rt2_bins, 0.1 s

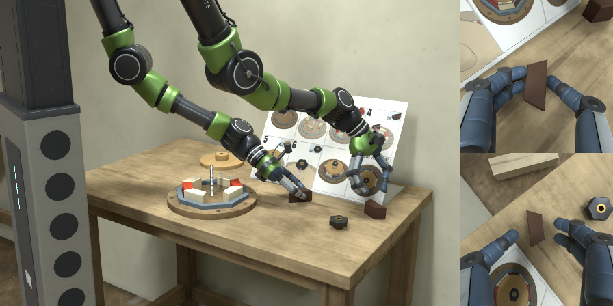R 622 -337 74, -15 -45 -88, -97 22 5, 47, tips 0 -33 145, 12 31 147, -12 31 147. L 527 -162 27, 68 -31 -67, -44 -89 -4, 24, tips 0 21 146, 12 -21 147, -12 -21 147. Base. Camera -436 -1231 600, 54 79 -31, 83 -56 0

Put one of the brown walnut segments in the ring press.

0 128 128 128 128 128 128 160 128 128 128 128 128 128 128 128 128 128 128 128 128 128 128 241 128 125 127 128 130 127 128 130 127 128 128 128
